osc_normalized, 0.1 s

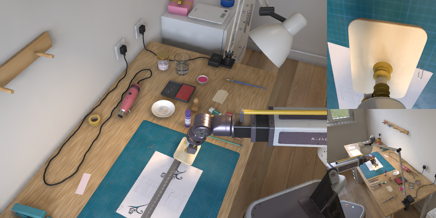R 563 -307 56, 20 -19 -96, -88 40 -27, 0. Camera 854 337 1061, -20 -65 -73, -94 33 -3

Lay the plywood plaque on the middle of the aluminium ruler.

[0.121, 0.082, -0.005, 0.010, 0.021, -0.015, 1.00]
